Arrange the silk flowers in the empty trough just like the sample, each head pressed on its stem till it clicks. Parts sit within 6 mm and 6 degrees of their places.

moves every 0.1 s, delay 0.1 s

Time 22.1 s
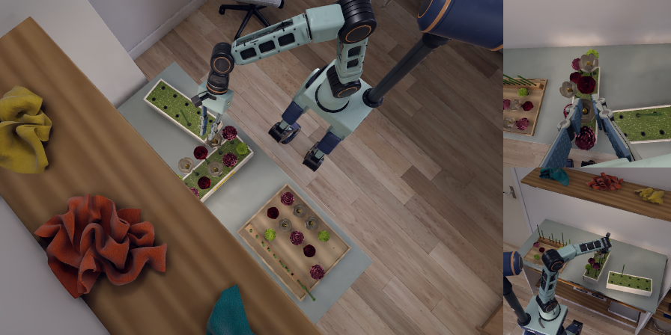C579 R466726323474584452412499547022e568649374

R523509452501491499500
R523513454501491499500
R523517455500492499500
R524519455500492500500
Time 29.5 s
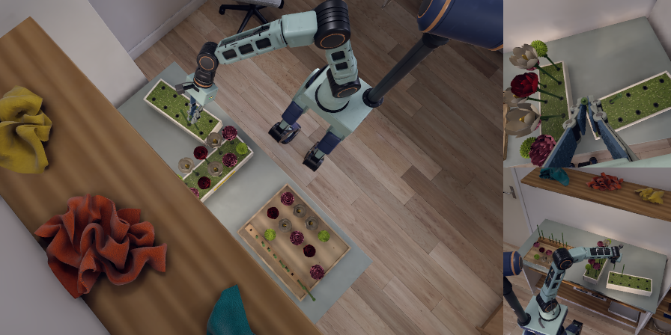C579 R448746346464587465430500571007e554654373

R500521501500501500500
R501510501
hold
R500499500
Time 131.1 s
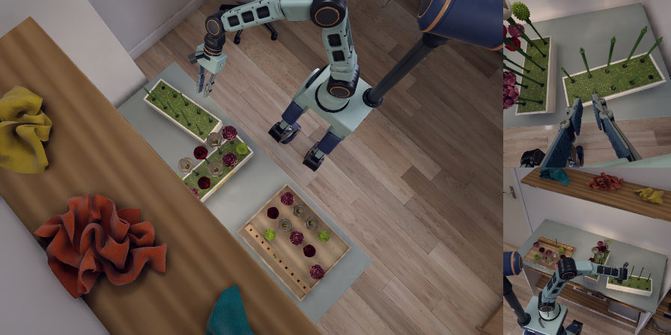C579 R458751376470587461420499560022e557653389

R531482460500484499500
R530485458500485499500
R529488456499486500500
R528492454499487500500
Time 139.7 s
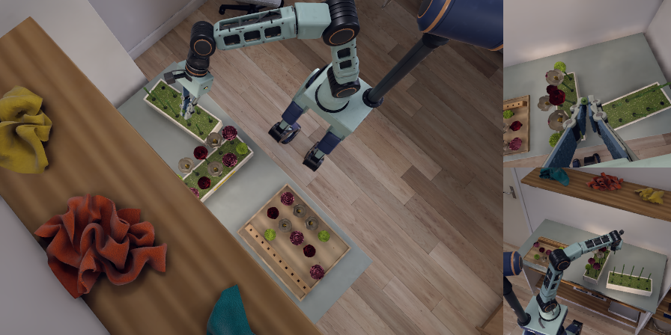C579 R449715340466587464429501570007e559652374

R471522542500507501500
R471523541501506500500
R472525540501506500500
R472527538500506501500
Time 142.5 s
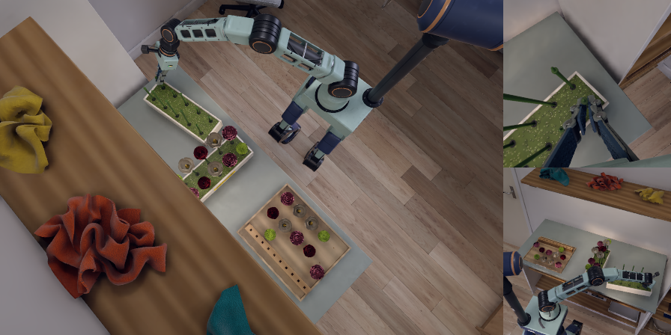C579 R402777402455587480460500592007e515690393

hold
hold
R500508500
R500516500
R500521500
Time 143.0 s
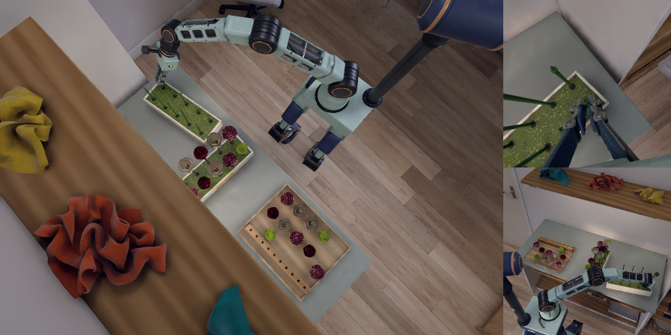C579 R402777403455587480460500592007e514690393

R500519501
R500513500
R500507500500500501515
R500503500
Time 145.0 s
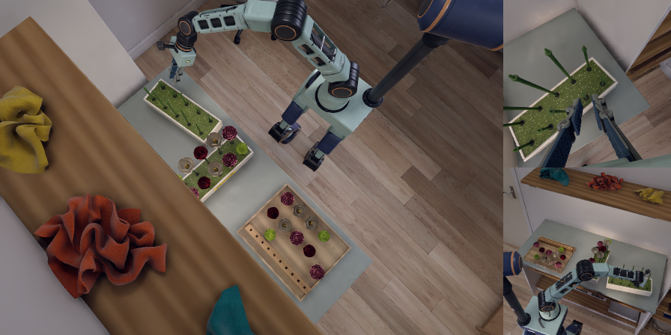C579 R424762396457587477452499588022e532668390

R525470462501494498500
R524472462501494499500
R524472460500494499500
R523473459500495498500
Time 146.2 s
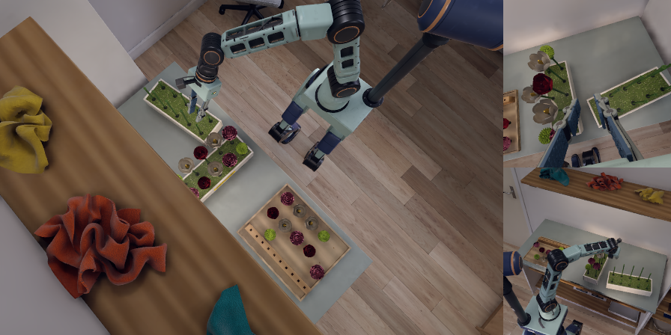C579 R455729342467589470431499573036e563650374

R526492453500494499500
R526496454501494499506
R527501455501494499500
R528505455500495499506
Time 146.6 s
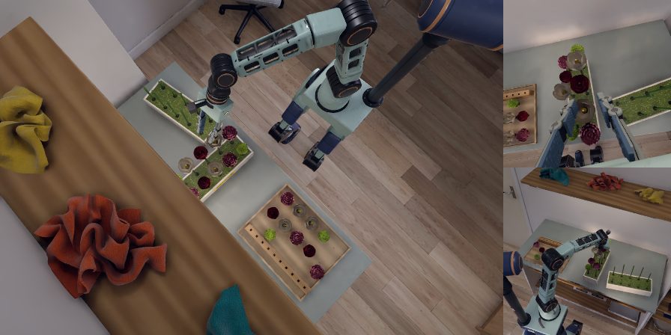C579 R466726322471590468425499566047e568649372

R528508456500495499500
R528512457500496499506
R528517458
R528520460500499500504
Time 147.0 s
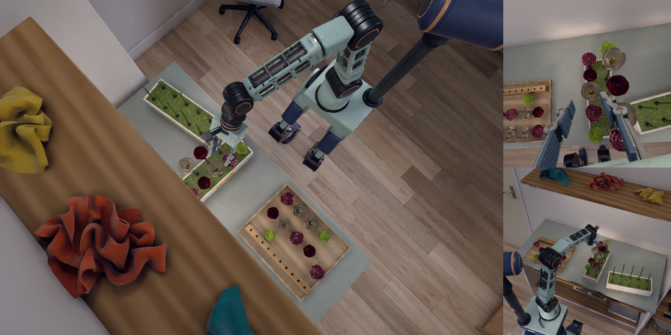C579 R476729305474591467421500561054e571648369

R528522462
R528525464
R529527464
R528528465
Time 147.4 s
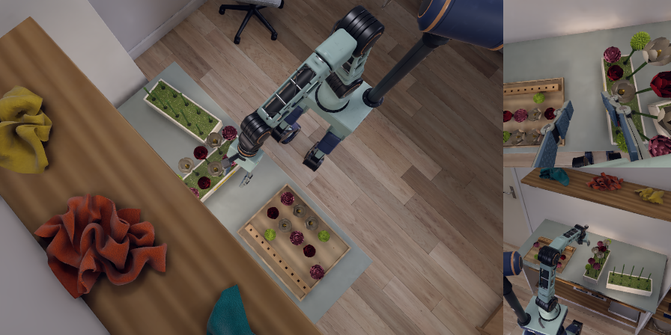C579 R490740286474591467420499560062e571649364

R529530465
R527530467
R527531468
R527531468
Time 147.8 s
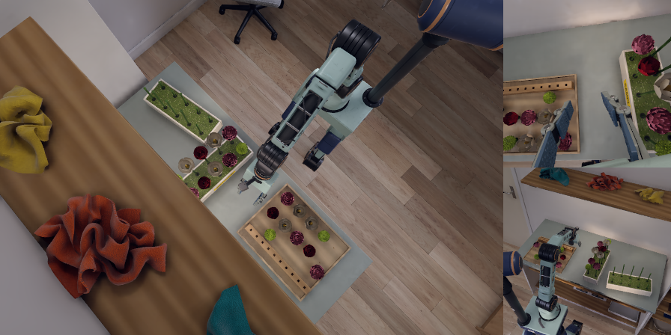C579 R502752270474591467420499560062e569651356

R528532467
R527531468
R528533468
R527532468
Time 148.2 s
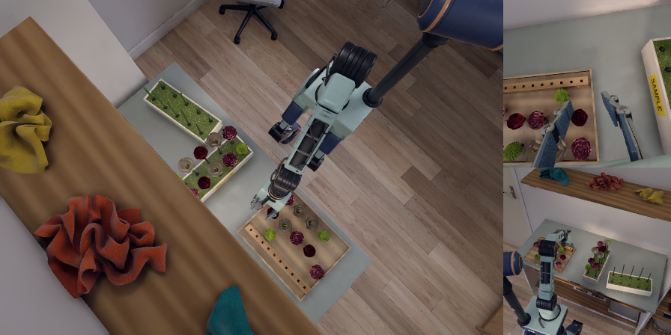C579 R514766256474591467420499560062e568656344

R524529471
R522527474
R516522480
R509514487
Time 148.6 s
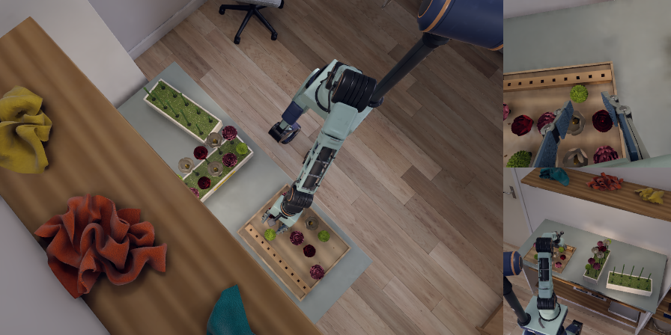C579 R525780243474591467420499560062e570663330

R504506494
hold
hold
hold
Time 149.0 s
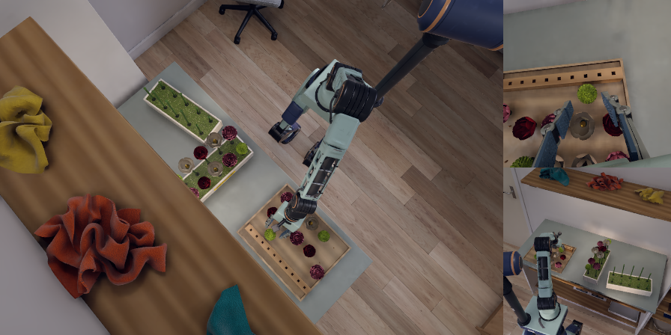C579 R527784239474591467420499560062e571665326

R498507498
R495514495
R493520492
R493522491
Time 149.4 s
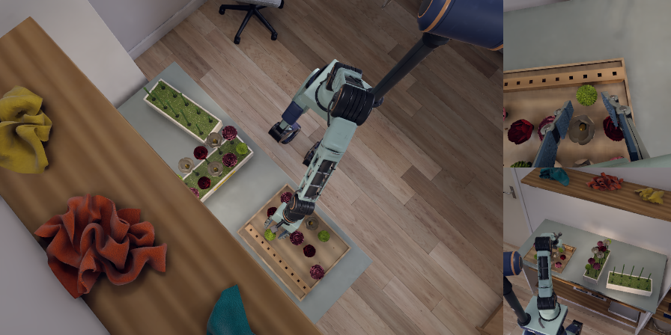C579 R526787238474591467420499560062e570667324

R494523492
R494520492
R496515494
R497510496
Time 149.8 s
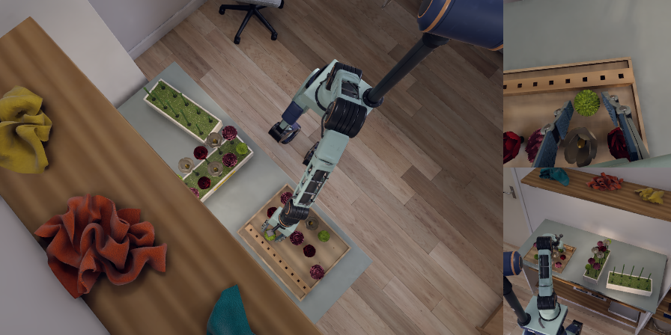C579 R523797234474591467420499560062e568674318

hold
hold
R500500500
R500500500500500499476
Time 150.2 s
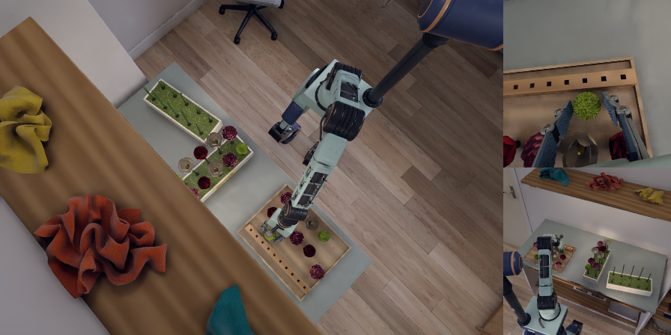C579 R523798233474591466420499560062e567676316

hold
hold
hold
hold
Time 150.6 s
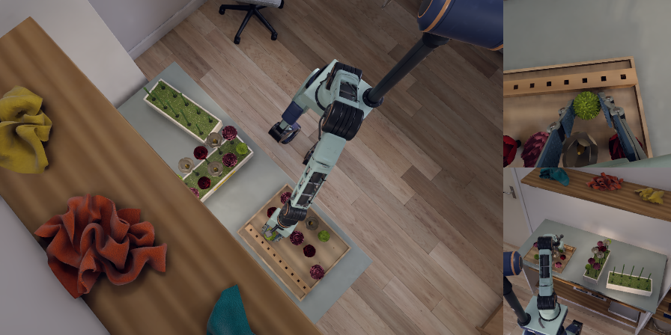C579 R523799234475591467420500560046e566676316

hold
hold
hold
hold
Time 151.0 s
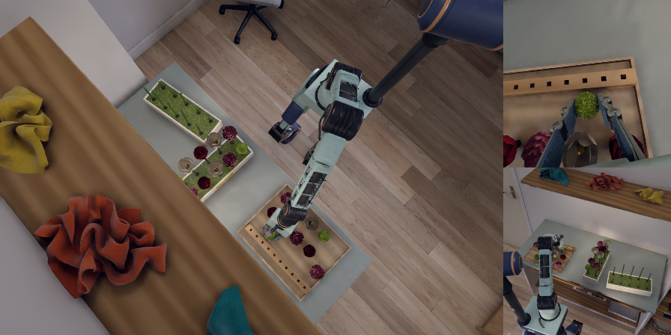C579 R523799234475591467420500560040e566676316

R500490500
R499478501
R496465507500502500500
R491458515500505500500
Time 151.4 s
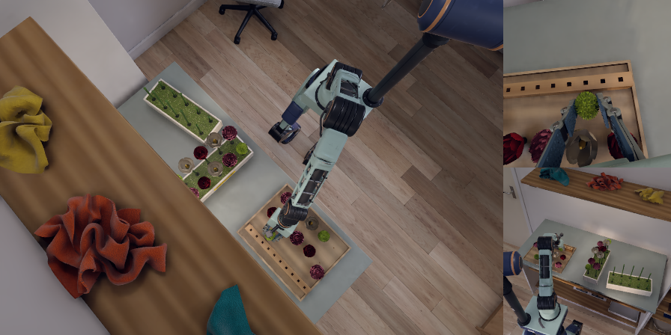C579 R522792234475591467420500560040e567673318

R485457524500506500500
R480460530500506500500
R476463534500506500500
R474464535501506500500
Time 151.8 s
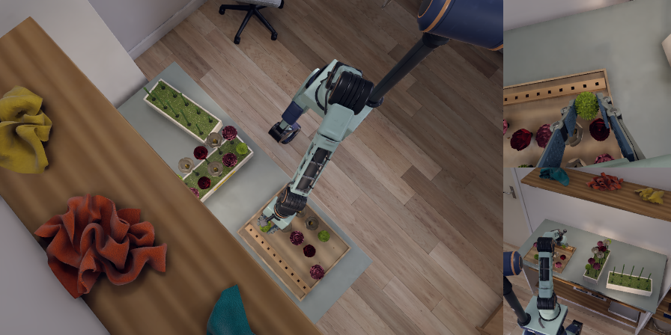C579 R516774245472590468426501567040e568663330

R474466535501506500500
R474467535501507500500
R473467535501507500500
R473467534500506500500
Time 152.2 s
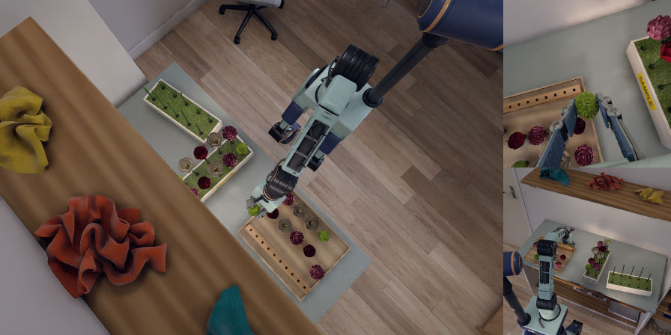C579 R504759261469591472433500574040e569656344

R472467535500506500500
R472467536501507500500
R472468535501507500500
R473469535500507500500
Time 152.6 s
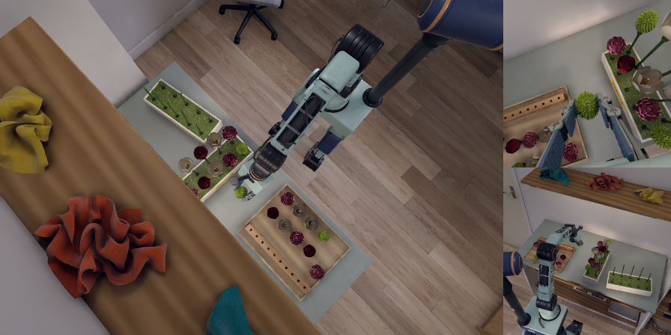C579 R493744276467591475440500580040e571651354

R472469537500507501500
R473472537501507500500
R472473539501508500500
R471475542500509500500
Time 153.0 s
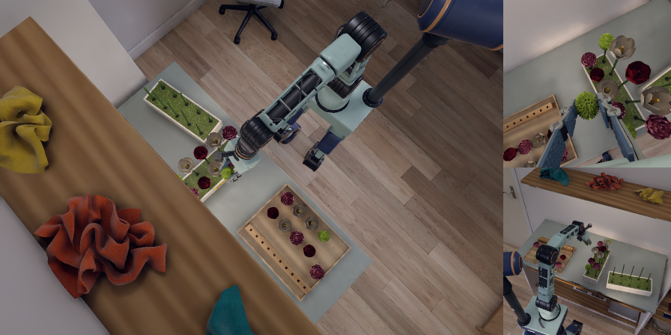C579 R481731292464591479449500586040e572649361

R472479543500509500500
R471483544501509500500
R471488544501508500500
R471492547500509501500
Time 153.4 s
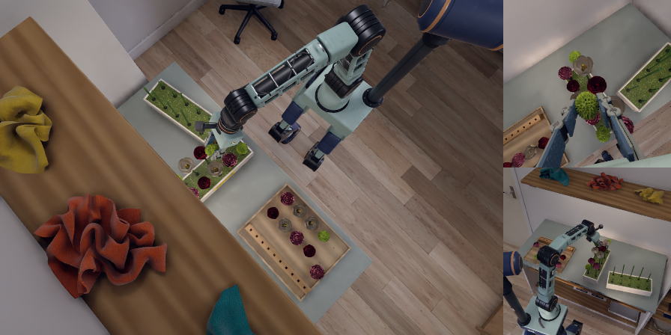C579 R470723309462591483459500591040e572649365

R472498548500509501500
R472502547500508500500
R472507546501508500500
R471511547501508500500
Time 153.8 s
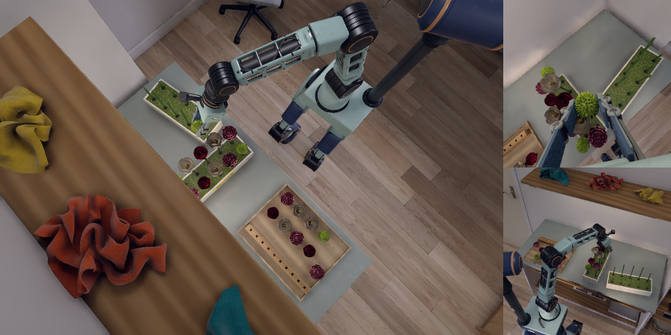C579 R458722330460591487471501596040e568649367

R472514545500507500500
R472516544500507501500
R471519544501507501500
R471521541500506500500
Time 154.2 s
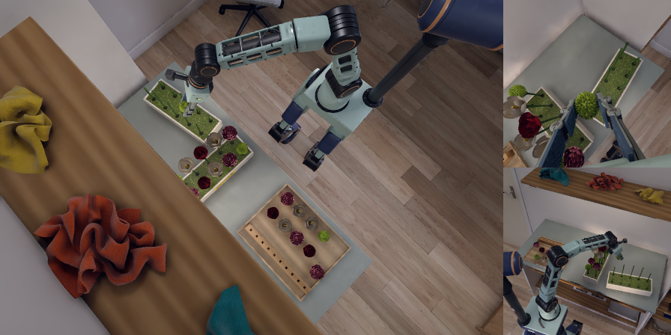C579 R444729353459591493484500599040e560652367

R471522541500506500500
R471523541500506501500
R470525539500506501500
R469526537500506501500
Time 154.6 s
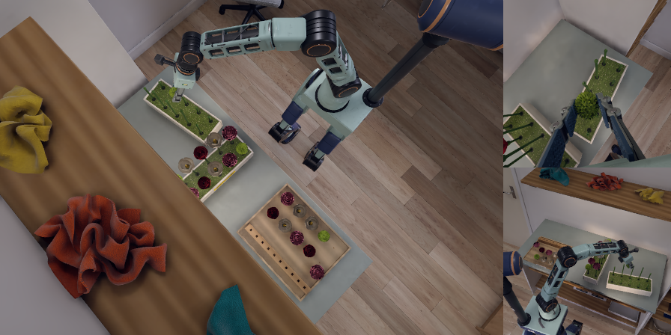C579 R431739371459591496492500600040e548657369

R468526536501506501500
R468526536501505500500
R467527534500505500500
R467527533500506501500
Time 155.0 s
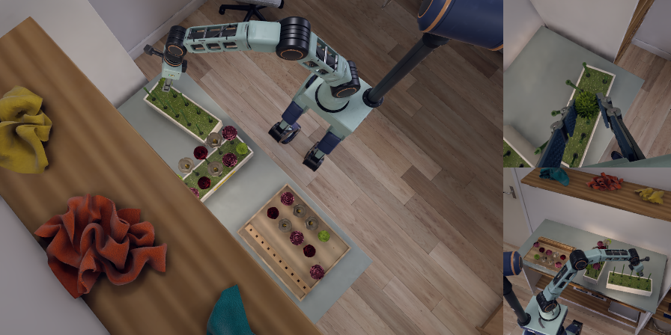C579 R417750387459591500501500600040e533667373

R468526530500506501500
R470524526500505501500
R477519518500504501500
R485512511500504501500
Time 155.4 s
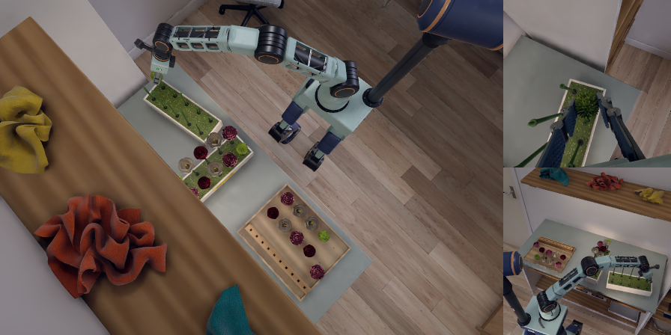C579 R405760398459591503508500600040e518682378

R492505505
hold
hold
hold
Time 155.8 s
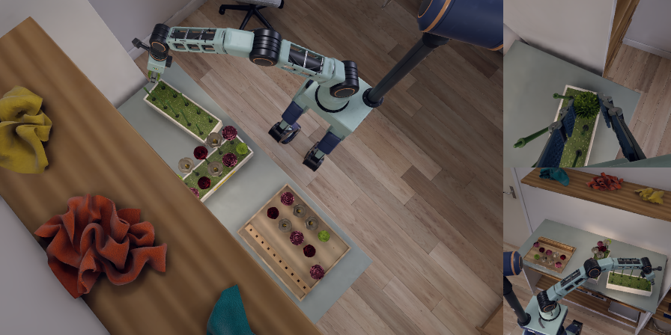C579 R401764401459591505511500599044e515688380

hold
R500500500500500501491
R500502500
R500506500500500500500
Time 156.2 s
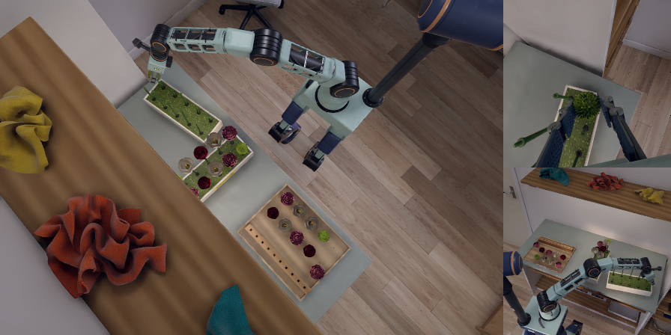C579 R401764401458591505512500599046e515687380

R500509501
R500509501
R500508500
R500508500
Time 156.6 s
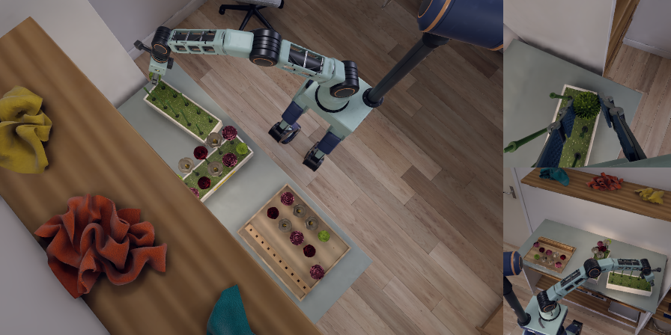C579 R401767402458591505511500599046e514688380

R500507500
R500504500
hold
hold
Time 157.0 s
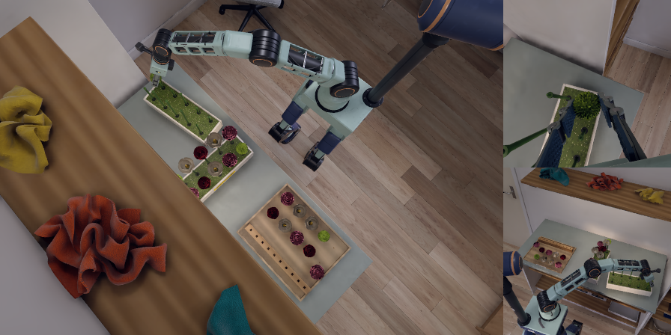C579 R401770402458591505511500599046e514688380

hold
R500504500
R500509500
R500509500
R501510500
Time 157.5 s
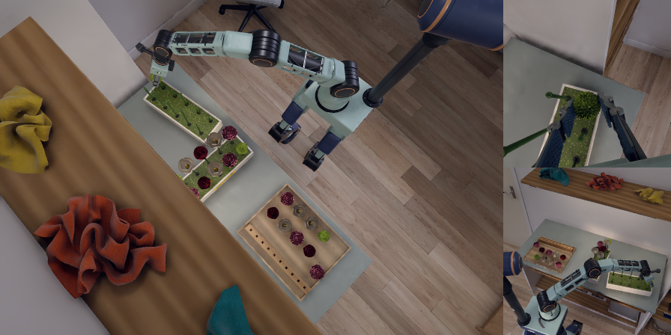C579 R401771402458591505511500599046e514689380

hold
hold
R500505500
R501501500
R501495500
